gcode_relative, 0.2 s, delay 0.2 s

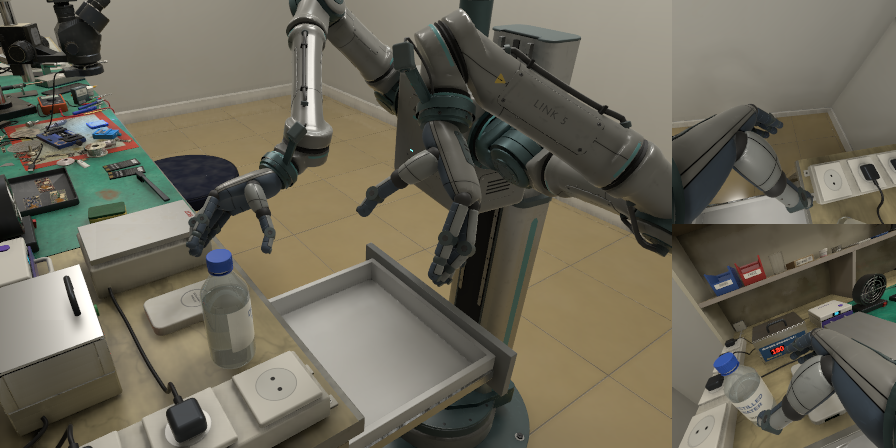R 581 169 888, 35 75 -56, 91 -41 2, 91, tips 15 -5 122, 21 101 120, 4 101 123, -12 102 120, -28 99 100. L 434 392 987, 64 -7 -76, 26 -92 30, 93, tips 15 10 122, 21 -103 119, 4 -105 123, -13 -106 119, -28 -102 98. Camera 687 770 1276, -36 -78 -51, -91 42 0

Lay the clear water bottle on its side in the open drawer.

T1 G91 G1 X0.0 Y0.1 Z0.0 A0.0 B0.0 C0.0 S91.6
T2 G91 G1 X0.0 Y0.1 Z0.0
